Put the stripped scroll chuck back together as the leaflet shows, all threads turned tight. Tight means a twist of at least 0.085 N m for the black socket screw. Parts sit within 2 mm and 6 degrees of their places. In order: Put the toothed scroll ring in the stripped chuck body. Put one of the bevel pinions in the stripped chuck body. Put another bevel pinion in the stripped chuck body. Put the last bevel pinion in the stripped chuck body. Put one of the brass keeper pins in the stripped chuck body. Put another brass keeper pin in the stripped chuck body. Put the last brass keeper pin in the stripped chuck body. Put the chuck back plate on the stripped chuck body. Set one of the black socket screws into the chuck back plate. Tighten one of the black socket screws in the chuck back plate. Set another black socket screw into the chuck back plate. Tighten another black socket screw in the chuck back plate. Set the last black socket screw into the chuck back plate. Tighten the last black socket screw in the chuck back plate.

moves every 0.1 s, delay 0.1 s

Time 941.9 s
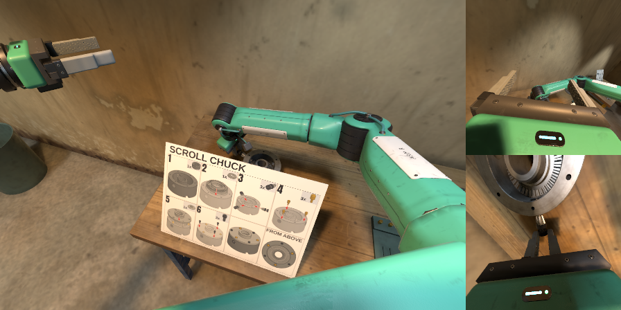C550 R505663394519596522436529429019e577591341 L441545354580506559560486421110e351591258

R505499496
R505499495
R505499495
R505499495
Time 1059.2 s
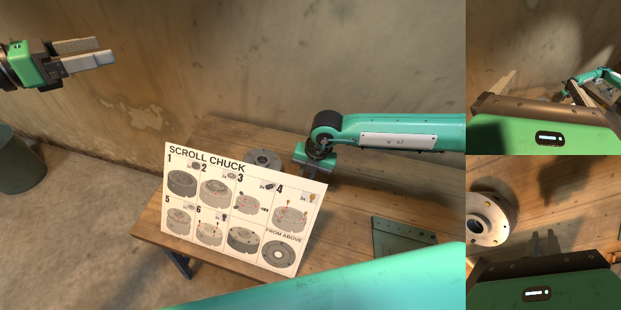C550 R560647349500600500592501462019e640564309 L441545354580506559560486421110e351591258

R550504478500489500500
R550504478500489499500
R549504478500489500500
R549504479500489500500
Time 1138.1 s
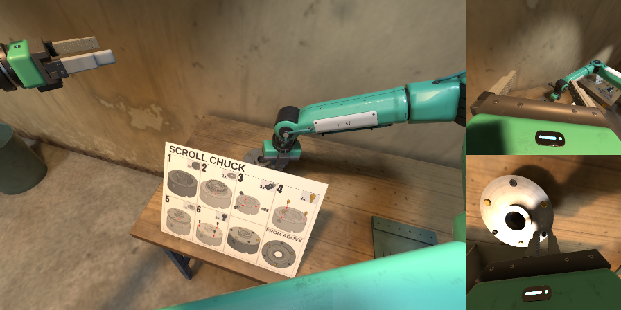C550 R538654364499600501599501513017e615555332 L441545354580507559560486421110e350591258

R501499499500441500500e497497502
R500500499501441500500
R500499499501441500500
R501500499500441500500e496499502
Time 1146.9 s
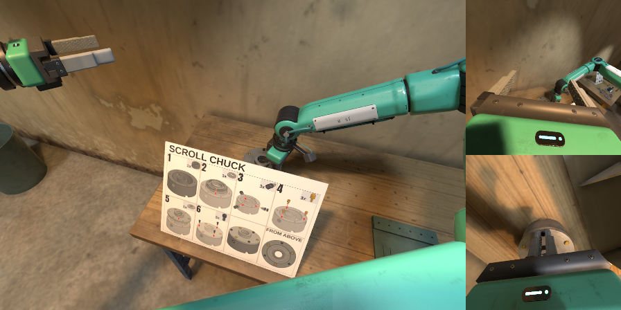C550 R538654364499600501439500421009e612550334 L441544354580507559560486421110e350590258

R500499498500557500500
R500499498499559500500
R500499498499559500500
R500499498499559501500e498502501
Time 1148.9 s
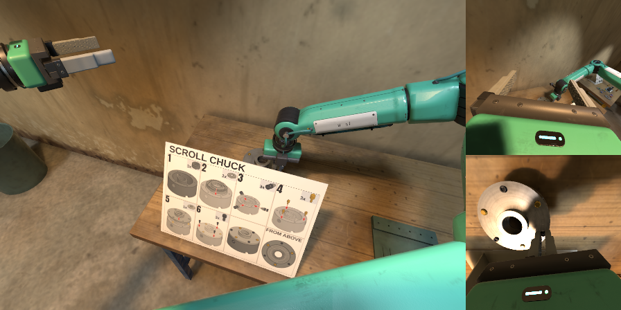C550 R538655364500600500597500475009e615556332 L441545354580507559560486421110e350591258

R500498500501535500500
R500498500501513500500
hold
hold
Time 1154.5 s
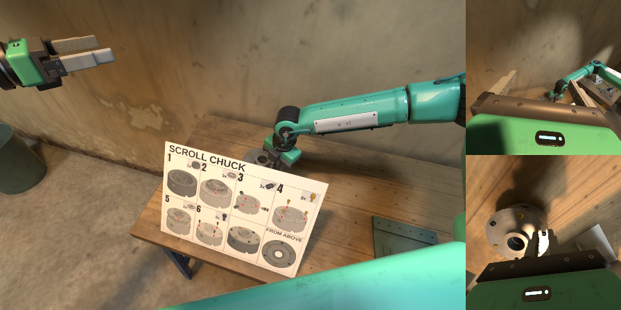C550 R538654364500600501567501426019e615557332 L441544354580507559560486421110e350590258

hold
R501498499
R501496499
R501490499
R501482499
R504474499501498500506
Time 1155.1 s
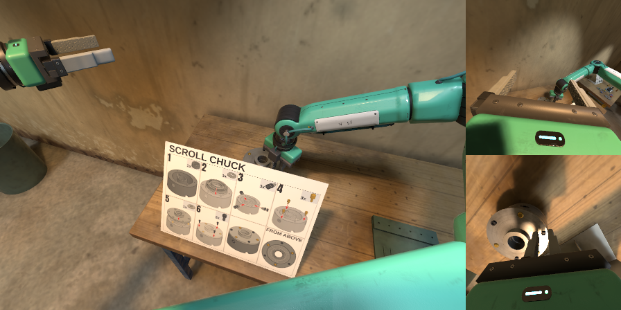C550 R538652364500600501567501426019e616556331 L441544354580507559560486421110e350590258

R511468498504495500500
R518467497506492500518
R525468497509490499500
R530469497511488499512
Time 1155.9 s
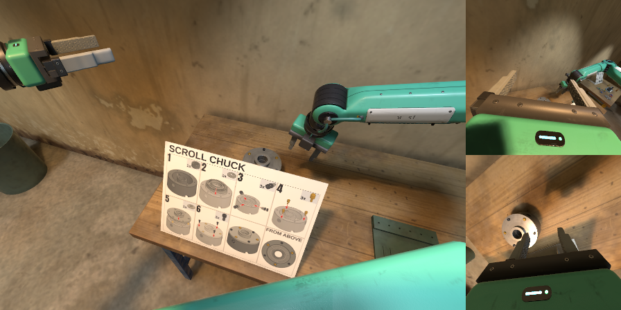C550 R555627363498597522584514447061e637548312 L441544354580506559560486421110e350591258

R529473496511487499500
R525477497510489499506
R520482498508491499500
R513487498505494499500
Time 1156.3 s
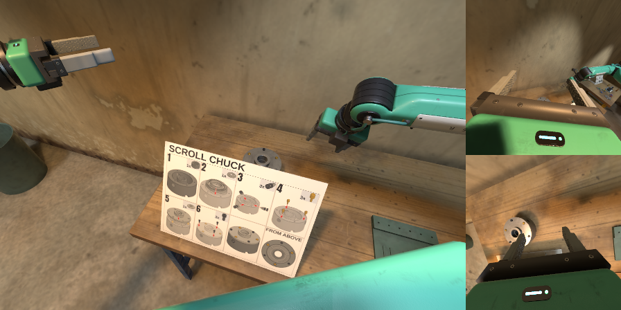C550 R567616362494593537592520467078e650550294 L441544354580506559560486421110e350591259

R507492499503497500500
R503496499
hold
hold
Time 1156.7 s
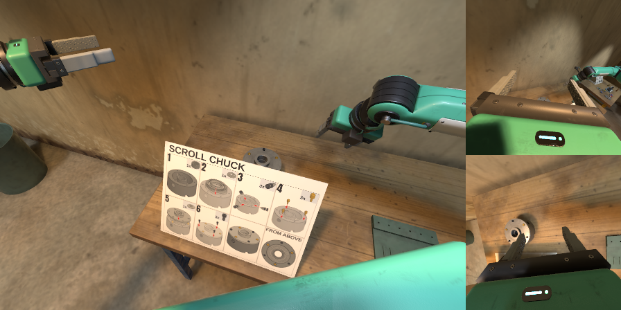C550 R572613362492591542594521473078e653552287 L441544354580507559560486421110e350591259

hold
hold
hold
hold
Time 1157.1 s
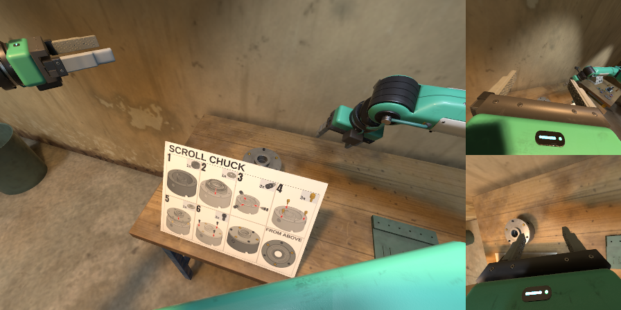C550 R572613362492591542594521473078e653552287 L441544354580507559560486421110e350591259

hold
hold
hold
hold
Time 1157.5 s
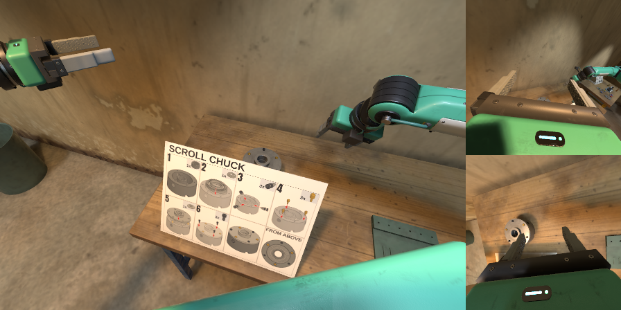C550 R572613362492591542594521473078e653552287 L441544354580507559560486421110e350591259

done
